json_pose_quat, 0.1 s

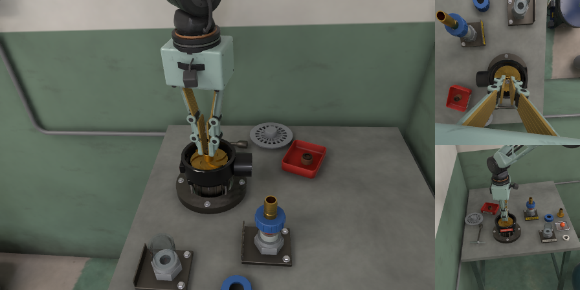R 830 590 938, 0 0 -100, -98 21 0, 12. Camera 941 -37 1426, -11 78 -61, 99 9 -6
{"arm": {"position": [0.830, 0.590, 0.938], "rotation": [0.001, -0.629, 0.778, -0.001], "gripper": 0.012}}

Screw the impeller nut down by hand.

{"arm": {"position": [0.829, 0.590, 0.939], "rotation": [0.001, -0.477, 0.879, -0.001], "gripper": 0.000}}
